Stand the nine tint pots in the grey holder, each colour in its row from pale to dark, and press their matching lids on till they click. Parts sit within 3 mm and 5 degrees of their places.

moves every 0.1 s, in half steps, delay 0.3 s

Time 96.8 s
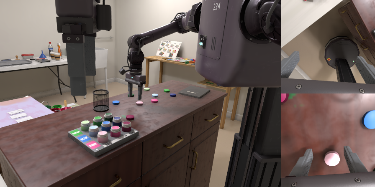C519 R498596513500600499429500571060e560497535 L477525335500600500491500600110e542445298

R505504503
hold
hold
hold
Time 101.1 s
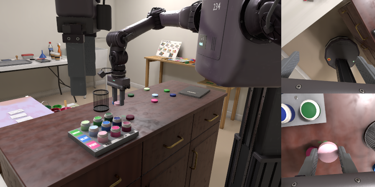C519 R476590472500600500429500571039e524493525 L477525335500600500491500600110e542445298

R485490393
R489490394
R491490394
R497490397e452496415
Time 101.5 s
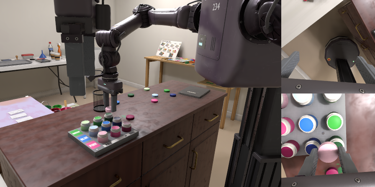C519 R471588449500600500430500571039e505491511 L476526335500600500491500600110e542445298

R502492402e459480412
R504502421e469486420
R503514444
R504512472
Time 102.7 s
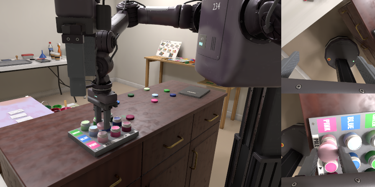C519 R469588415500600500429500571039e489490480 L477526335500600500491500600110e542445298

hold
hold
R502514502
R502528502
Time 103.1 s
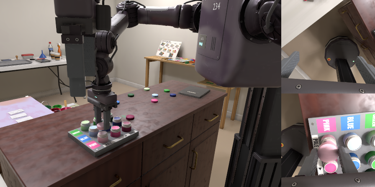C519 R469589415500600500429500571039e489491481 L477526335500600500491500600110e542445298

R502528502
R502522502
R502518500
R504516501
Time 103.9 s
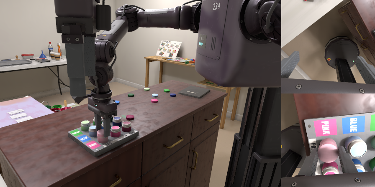C519 R469596415499600500430500571039e488495479 L477526335500600500491500600110e542445298

R502496502
R504484503
R504482501
R504488501500500500500
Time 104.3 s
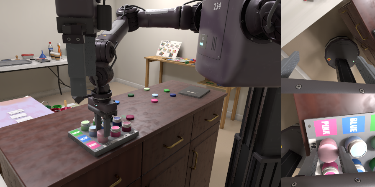C519 R469596415500600500429500571039e488495479 L477526335500600500491500600110e542445298

hold
hold
hold
hold
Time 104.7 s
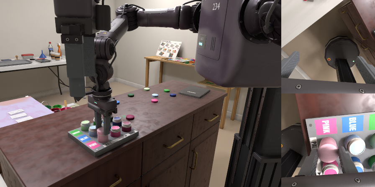C519 R469594415500600500429500571039e488494480 L477526335500600500491500600110e542445298

hold
R502498502
hold
hold
hold
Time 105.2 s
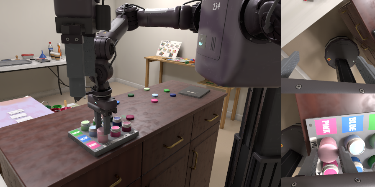C519 R469594415500600500429500571039e488494480 L477526335500600500491500600110e542445298

R502508502
R502514502500500500510
R502510502
hold
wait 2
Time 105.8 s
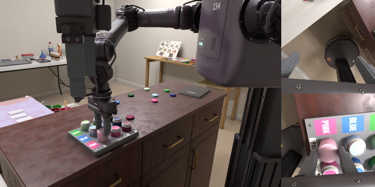C519 R469595415500600500429500571039e488495480 L477526335500600500491500600110e542445298

hold
hold
hold
R504470503e499482504
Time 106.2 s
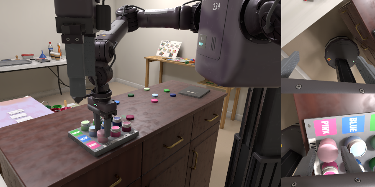C519 R469596416500600500429500571049e488495480 L477526335500600500491500600110e542445298

R506444511500500500511e503466517
R513452537e512472539
R521474566e522484560
R527492589e533490576
R528500602
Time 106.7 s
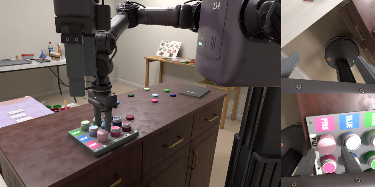C519 R469588417500600500429500571049e489491482 L476525335500600500491500600110e542444298

R530506604
R530506602
R530506602
R530506602e571502572
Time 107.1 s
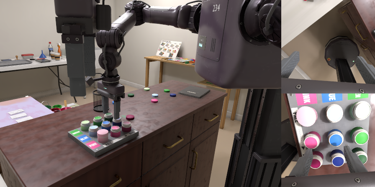C519 R475587437500600500429500571060e496489498 L477526335500600500491500600110e542445298

R530506602e575498564
R529506600e583506562
R531506600e587512553
R530506602e590516547
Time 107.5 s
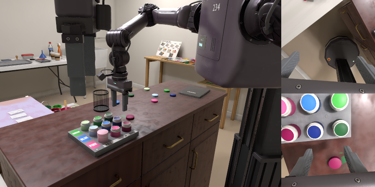C519 R481588460500600499429500571060e512489517 L477525335500600500491500600110e542445298

R528504602e592516537
R530504602
R531504600
R529504600
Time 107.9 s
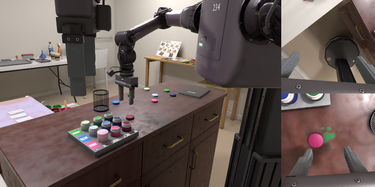C519 R487590483500600499429501571060e533492530 L477525335500600500491500600110e542445298

R529506598
R531506600
R531504600
R531504600
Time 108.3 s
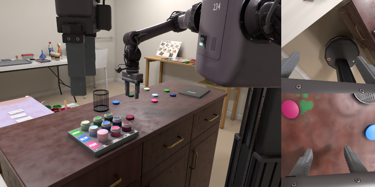C519 R493591505500600499429501571060e553495535 L477526335500600500491500600110e542445298

R531504600502500500500
R529504600
R529504598e517506497
R529504598
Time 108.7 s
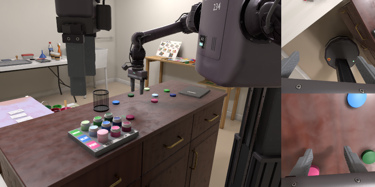C519 R500593528500600499429501571060e567497535 L477526335500600500491500600110e542445299

R529504600
R531504600
R529502598
R529504598
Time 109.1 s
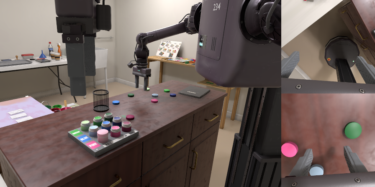C519 R506594551500600499429501571060e572498534 L477526335500600500491500600110e542445299

R528504593e465502503
R527504587
R521512568
R517520548
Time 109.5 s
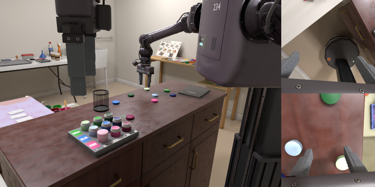C519 R512596573500600499429501571060e569496535 L477526335500600500491500600110e542445299

R509514524
hold
hold
hold
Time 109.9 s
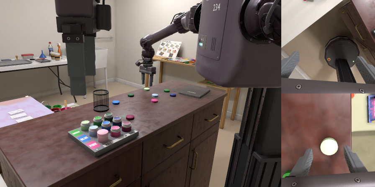C519 R516599587500600499429501571060e559496535 L476525335500600500491500600110e542445299

hold
hold
R503496496
R503496495
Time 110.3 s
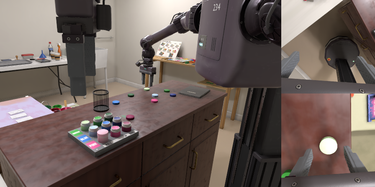C519 R516599587500600500429500571060e559496535 L477526335500600500491500600110e542445298

hold
hold
hold
R500514500
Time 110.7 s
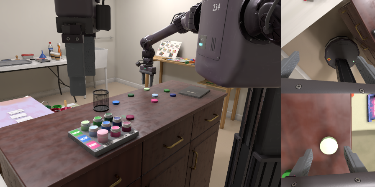C519 R516599587500600500429500571060e559496535 L476526335500600500491500600110e542445299

R500528500
R502530500
R502526498
R502516498
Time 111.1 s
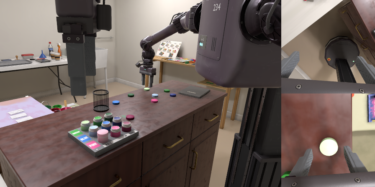C519 R516602587500600500429500571060e558496535 L477525335500600500491500600110e542445299

R502506498502500500460
R504502499500500500460
R503500496500500502460
hold
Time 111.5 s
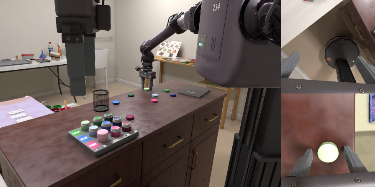C519 R516607587500600500429500571060e554497535 L476526335500600500491500600110e542445298

R502498498500500500460
R502498498500500500460
hold
hold
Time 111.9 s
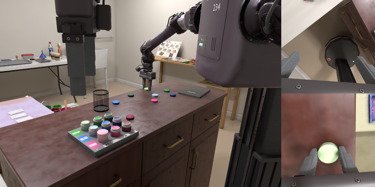C519 R516607587500600500429500571039e554497535 L477526335500600500491500600110e542445298

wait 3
R501468494
R497442483
R486444456
R475458432
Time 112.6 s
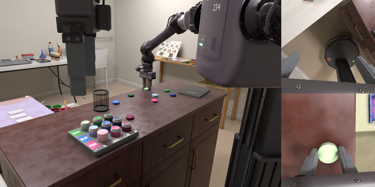C519 R516607587500600500429500571039e554497535 L477526335500600500491500600110e542445299

R464468415
R458474406
R459478402
R461478402
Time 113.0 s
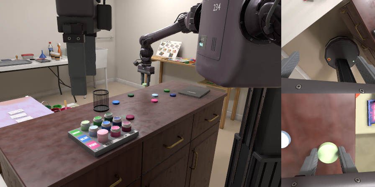C519 R512596577500600500429499571039e565496535 L477525335500600500491500600110e542445298

R460476404
R460476404
R459476402
R459476402
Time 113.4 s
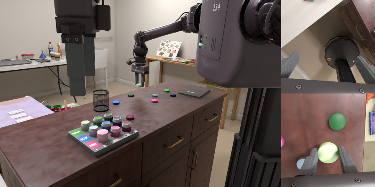C519 R502591555500600500429500571039e568496535 L476526335500600500491500600110e542445299

R459476402
R460478404
R460478404
R460476404
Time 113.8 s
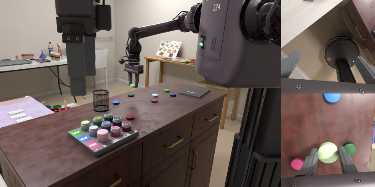C519 R492586534500600500429500571039e564495535 L477526335500600500491500600110e542445299

R460476404
R460478404
R460484404e416486481 Le495500503
R460490404
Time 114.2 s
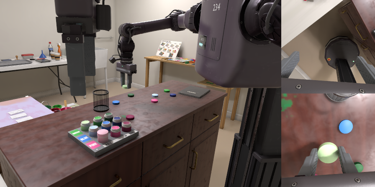C519 R483581513500600500429500571039e552494535 L477526335500600500491500600110e542445299

R458494404500500500500
R463500403
R461504402e412488451
R461508402e414478444
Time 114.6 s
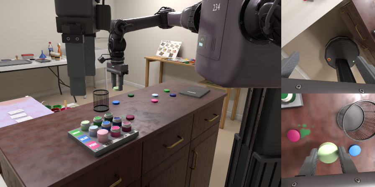C519 R473579492500600500429500571039e536492531 L476526335500600500491500600110e542445299

R458510404e415482436
R458512404e421496429
R460516404e427502426
R460514406e433508419
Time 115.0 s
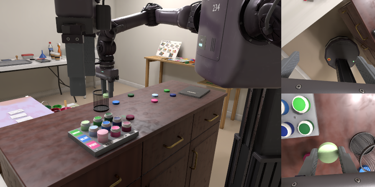C519 R464580470500600501429500571039e516489520 L477526335500600500491500600110e542445299

R462512406e441508419
R466516416e451514421
R473520433e463518431
R483524454e474516450
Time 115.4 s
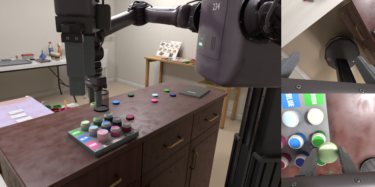C519 R454584449501600501429500571039e500489504 L476526335500600500491500600110e542444298

R492516478
hold
hold
hold
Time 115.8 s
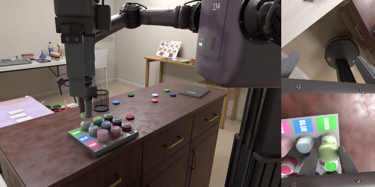C519 R449589435500600501429500571039e492492490 L476526335500600500491500600110e542445298

hold
hold
R502500502
R501500504
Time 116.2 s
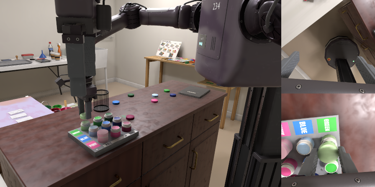C519 R449589435500600500429500571039e491492489 L477526335500600500491500600110e542444298

hold
hold
hold
R502514500
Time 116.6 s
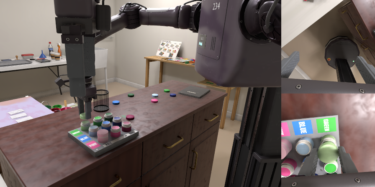C519 R448589435500600500429500571039e492492489 L477526335500600500491500600110e542444298

R502528500
R502528500
R502520500
R502518502
R502516502
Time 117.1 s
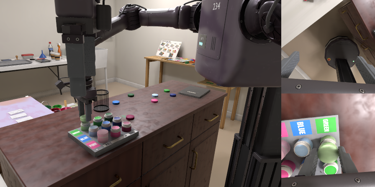C519 R448592436500600500430500571039e491494488 L477526335500600500491500600110e542444298

R502512500
R502514500
hold
R504512503
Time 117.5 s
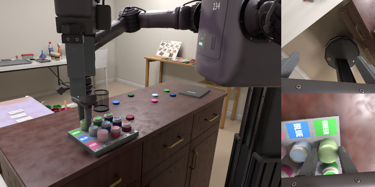C519 R448596436500600500429500571039e491496488 L477526335500600500491500600110e542444298

R504498503
R504484503
R502482500
hold
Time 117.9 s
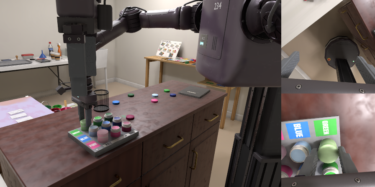C519 R448596436500600500429499571039e491496487 L477526335500600500491500600110e542444298

hold
hold
hold
R502506500
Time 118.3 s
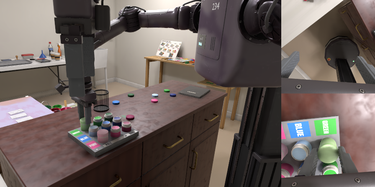C519 R448594436500600500429500571039e491495488 L476526335500600500491500600110e542445298

R504514501500500500510
hold
hold
R502498500
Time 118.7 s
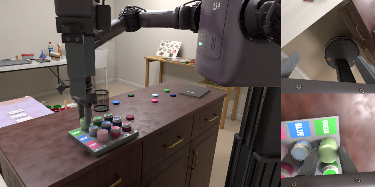C519 R448595436500600500429500571039e491495488 L477526335500600500491500600110e542444298

hold
hold
hold
hold
